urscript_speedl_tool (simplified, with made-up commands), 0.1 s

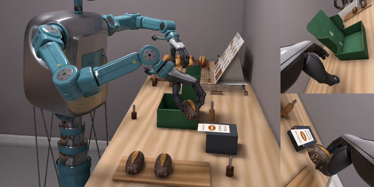R 169 402 1218, 20 95 -25, 97 -17 16, 37, tips 15 20 124, 21 72 125, 4 72 125. L 196 395 1862, 9 98 -16, -49 18 86, 70, tips 15 -4 124, 21 -89 125, 4 -89 125. Base. Camera 593, 0 28 96, 100 0 0

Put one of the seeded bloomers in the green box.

right: speedl(in_tool([0.251, -0.004, -0.067, -0.13, 0.06, -0.47]), a=5)
right: rq_move(167)
right: set_thumb([0.000, 0.000, 0.000])
right: set_index([0.000, 0.000, 0.000])
right: set_middle([0.000, 0.000, 0.000])
left: speedl(in_tool([0.000, 0.000, 0.000, 0.00, 0.00, 0.00]), a=5)
left: rq_move(68)
left: set_thumb([0.000, 0.000, 0.000])
left: set_index([0.000, 0.000, 0.000])
left: set_middle([0.000, 0.000, 0.000])
set_base([0.000, 0.000, 0.00])
